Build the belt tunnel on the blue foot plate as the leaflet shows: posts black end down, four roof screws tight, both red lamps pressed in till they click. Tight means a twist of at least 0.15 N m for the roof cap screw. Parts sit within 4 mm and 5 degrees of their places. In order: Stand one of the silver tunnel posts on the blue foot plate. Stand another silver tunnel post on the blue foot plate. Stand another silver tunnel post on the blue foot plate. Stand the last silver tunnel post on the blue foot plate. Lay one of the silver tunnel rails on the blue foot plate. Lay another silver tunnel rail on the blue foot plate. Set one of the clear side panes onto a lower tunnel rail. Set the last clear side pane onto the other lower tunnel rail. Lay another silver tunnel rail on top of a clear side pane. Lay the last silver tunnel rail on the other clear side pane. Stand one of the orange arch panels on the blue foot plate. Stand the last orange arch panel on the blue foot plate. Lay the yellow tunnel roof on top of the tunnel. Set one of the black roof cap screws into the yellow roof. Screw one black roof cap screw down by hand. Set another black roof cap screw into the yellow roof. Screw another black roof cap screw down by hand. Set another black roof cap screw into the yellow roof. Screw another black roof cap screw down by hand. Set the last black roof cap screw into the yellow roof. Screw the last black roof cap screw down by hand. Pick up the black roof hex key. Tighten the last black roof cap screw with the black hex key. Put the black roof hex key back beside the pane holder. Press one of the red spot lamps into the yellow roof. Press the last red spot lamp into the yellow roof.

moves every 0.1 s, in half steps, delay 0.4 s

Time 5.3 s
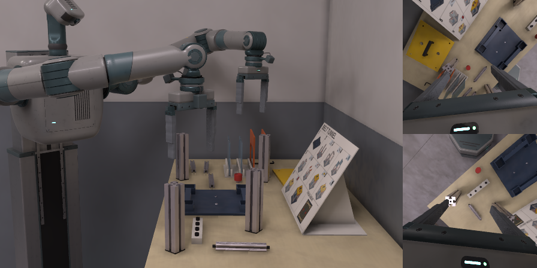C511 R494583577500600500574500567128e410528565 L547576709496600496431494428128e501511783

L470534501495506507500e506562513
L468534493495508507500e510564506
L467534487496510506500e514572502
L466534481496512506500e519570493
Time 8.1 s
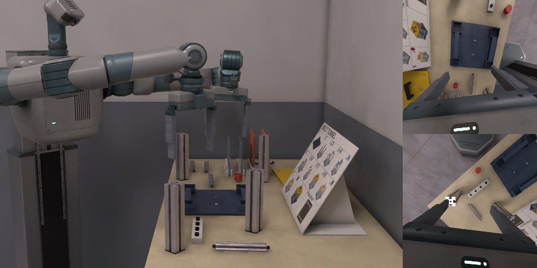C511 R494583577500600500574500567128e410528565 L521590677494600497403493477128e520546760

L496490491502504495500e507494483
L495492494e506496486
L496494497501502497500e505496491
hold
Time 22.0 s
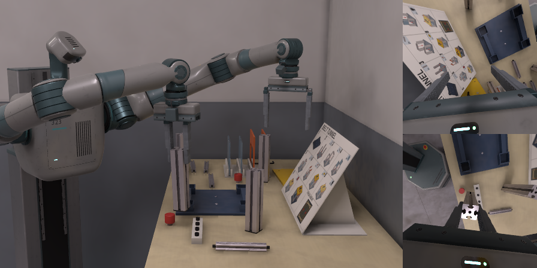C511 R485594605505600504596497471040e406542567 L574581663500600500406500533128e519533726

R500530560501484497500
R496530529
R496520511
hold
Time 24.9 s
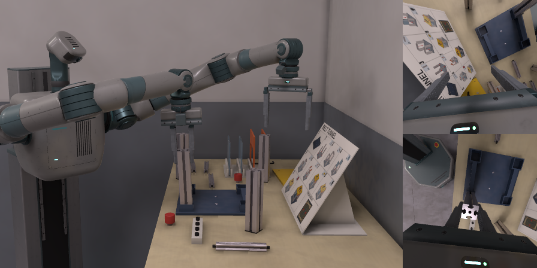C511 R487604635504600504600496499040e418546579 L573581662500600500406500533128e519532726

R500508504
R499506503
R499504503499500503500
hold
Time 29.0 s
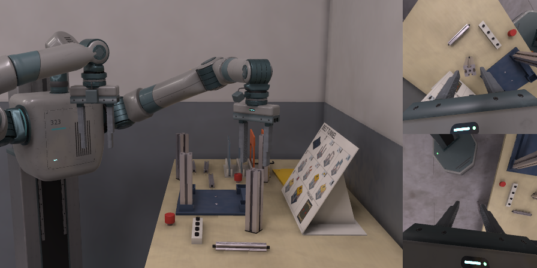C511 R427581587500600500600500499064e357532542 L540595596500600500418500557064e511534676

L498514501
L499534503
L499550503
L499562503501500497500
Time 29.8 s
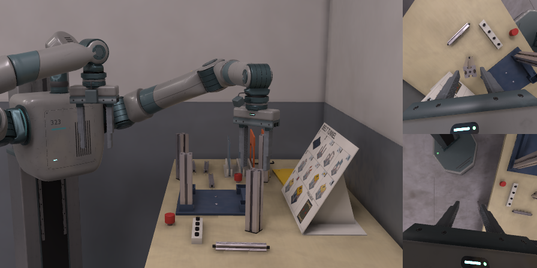C511 R427581587500600500600500499064e357533542 L540601596500600500418500557064e513538677

hold
hold
L498498501500500500460
L498498501500500500460
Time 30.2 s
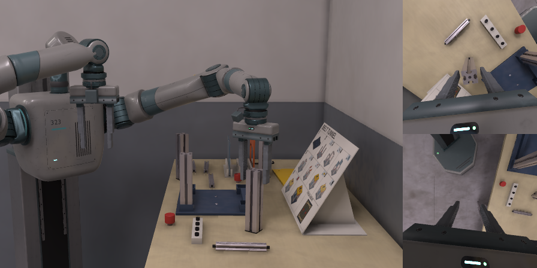C511 R427581587500600500600500499064e357533542 L540609597501600501418500557064e514540678

L498498501500500500460
L498498501500500500490
L498498501498500501490
L498498501498500501490
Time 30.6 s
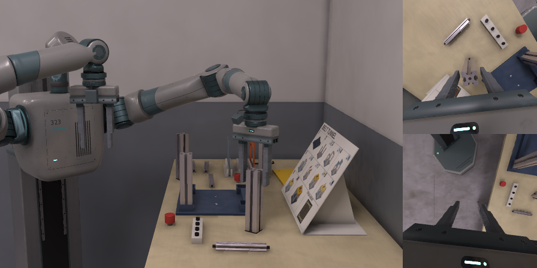C511 R427581587500600500600500499064e357533542 L540610596501600501418500557046e514540678

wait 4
L498484501
L497468504500498500500
L497446517500492500500
L497428539503482501500
L496420580504464503500e505458557
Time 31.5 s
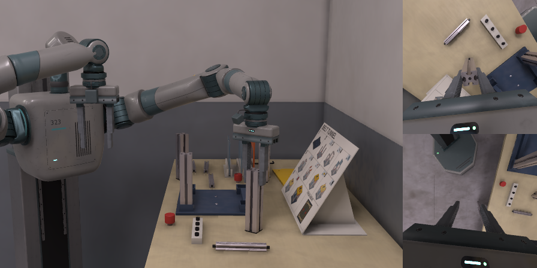C511 R427581587500600500600500499064e357533542 L540610596500600501418500557040e514541678

L497424619507448505500e512454590
L498438648510434506500e517458614
L500456656512430506500e517470618
L497482637512438506500e515486604
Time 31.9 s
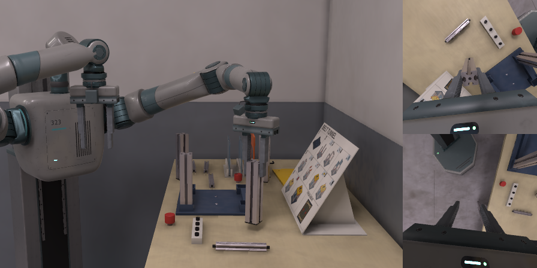C511 R427581587500600500600500499064e357532542 L540601601499600502413499549040e514536682

L498506606509452505500e512500581
L495526564506470504500
L495532531
L496524511
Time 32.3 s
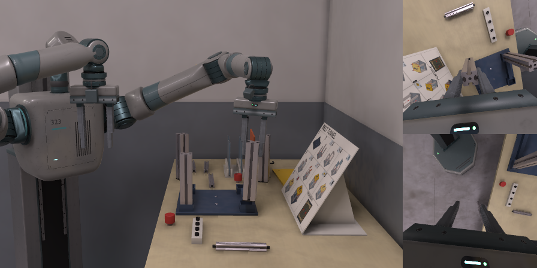C511 R427581587500600500600500499064e357532542 L540593625495600506401494514040e517530703

hold
hold
hold
L496494502
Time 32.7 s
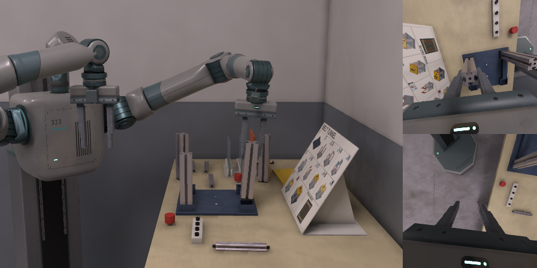C511 R427581587500600500600500499064e357533542 L540598633493599507400493501040e518531709

hold
L496496502502500499500
L496500502503498501500
L496504502
L496506502
L497504499
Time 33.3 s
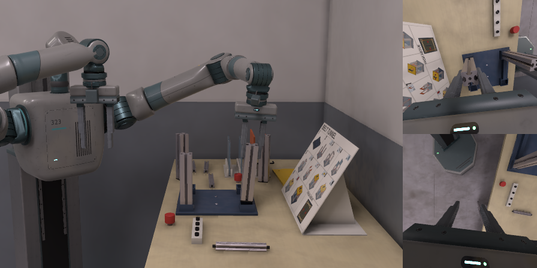C511 R427581587500600500600500499064e357533542 L540599633493599507400493501040e519532710

L497502499
L499498498
L500498496
L502496495
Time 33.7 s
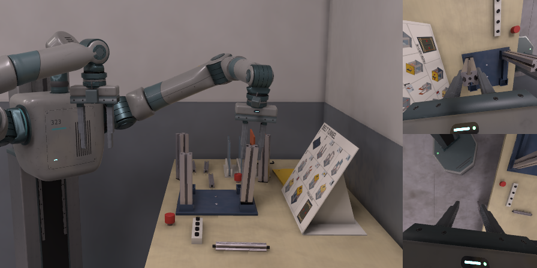C511 R427581587500600500600500499064e357533542 L540601633492599508400492500040e519533709

L501498497499500498500
L497498499498500496500
L495500503496500495500
L494502505495500494500
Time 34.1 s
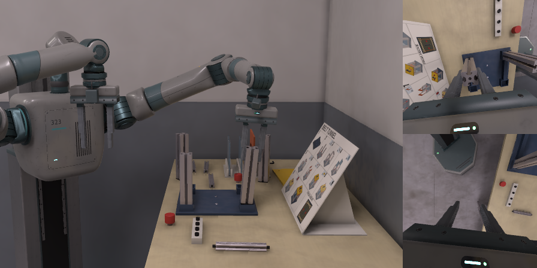C511 R427581587500600500600500499064e357533542 L541602633492599508400492500040e519533709

L494504505495500494500
L492504506495500494500
L492504506495500494500
L492504506495500494500
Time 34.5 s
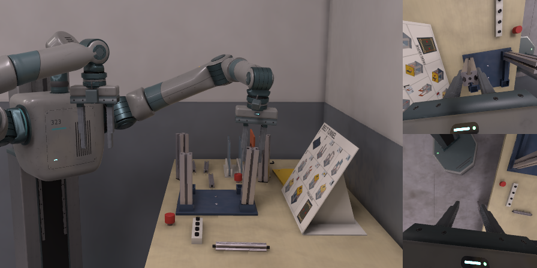C511 R427581587500600500600500499064e357533542 L541602633493599508400493500040e519533710

L492504506496500495500
L492504506496500495500
L492506506496500495500e500500513
L492506506496500495500e501500511
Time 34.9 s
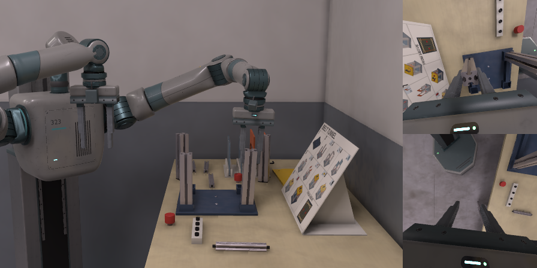C511 R427581587500600500600500499064e357533542 L540604634496600505400496501040e520534714

L494506505e501500506
L494506505
L495504503499500498500
hold
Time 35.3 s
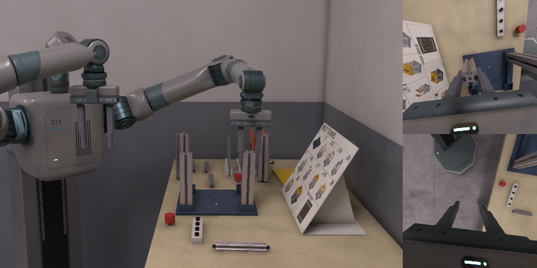C511 R427581587500600500600500499064e357533542 L539606635499600503400499501040e520534717

hold
hold
L498494501
hold
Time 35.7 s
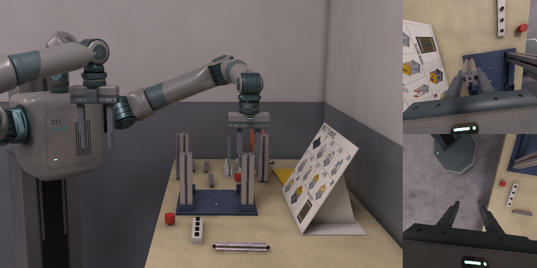C511 R427581587500600500600500499064e357532542 L538607636500600501400500501040e520534718

hold
hold
hold
L496498500500500500524
hold
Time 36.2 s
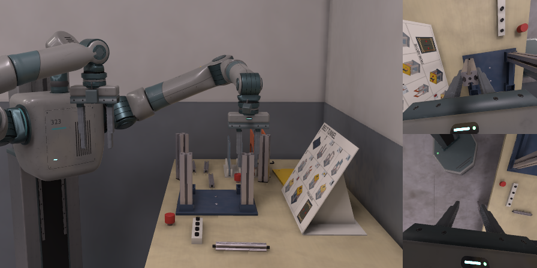C511 R427581587500600500600500499064e357533542 L538607636500600501400500501040e520534718

hold
hold
L498496501
L498486501
L498468501
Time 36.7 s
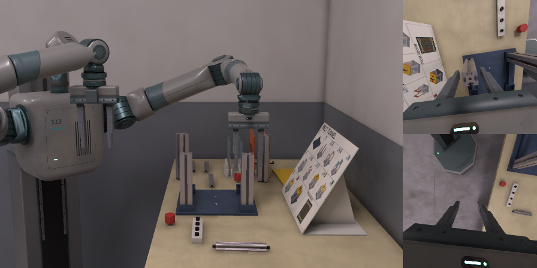C511 R427581587500600500600500499064e357532542 L538607635500600501400500501064e520534718

L498444501
L496424502
L497414499e484464490
L496418500499500498500
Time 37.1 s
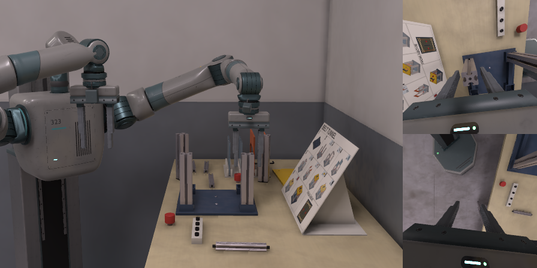C511 R427581587500600500600500499064e357533542 L538606635500600501400500501064e520534718

L498436501
L496458502
L498478501
hold
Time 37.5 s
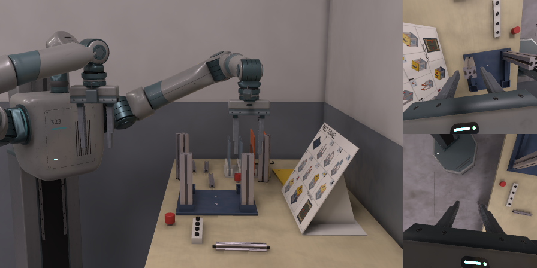C511 R427581587500600500600500499064e357532542 L538593635500600501400500501064e518529718

hold
hold
B501499502
B503495509
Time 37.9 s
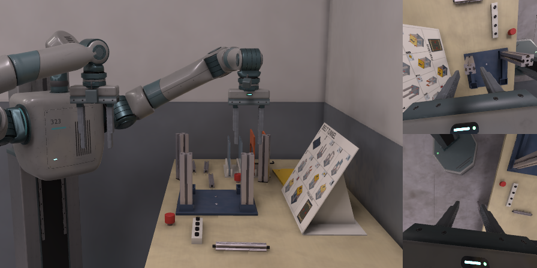C511 R427581587500600500600500499064e357532542 L538588635500600501400500501064e517527718

B506490520
B510485531
B514480541
B518475550
B520471559
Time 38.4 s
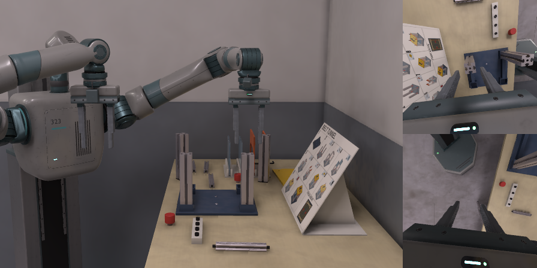C511 R428581587500600500600500501064e361532540 L539588637500600501400500499064e515527720

B523468566
B525465572
B527463576
B527462578
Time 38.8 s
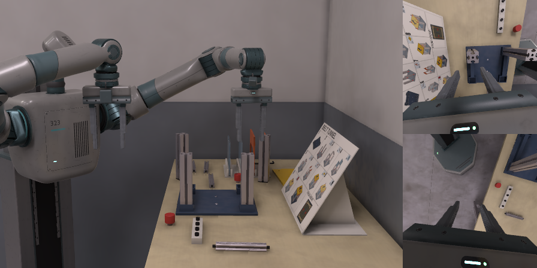C511 R439581585500600500599500514064e380532528 L542588650500600501401500486064e507527729

B528462579
B528463578
B527464576
B525466572
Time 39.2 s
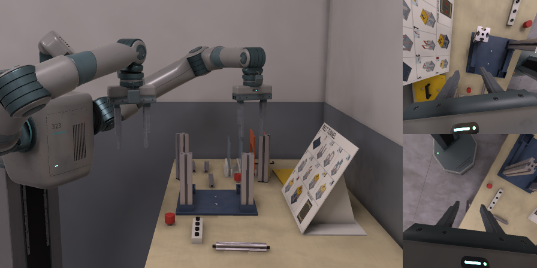C511 R457581585500600500593500536064e413532517 L544588671500600501407500464064e492527741

B523468566
B520471559
B517475551
B514480542
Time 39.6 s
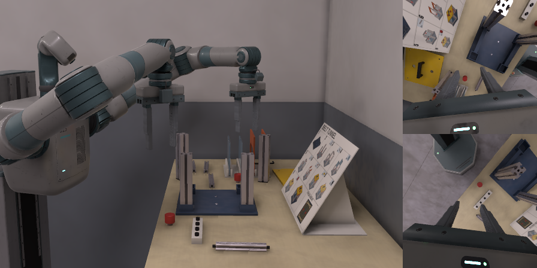C511 R477581589500600500583500556064e449532513 L541588693500600501417500444064e474527749

B510485532
B507490521
B503495509
hold
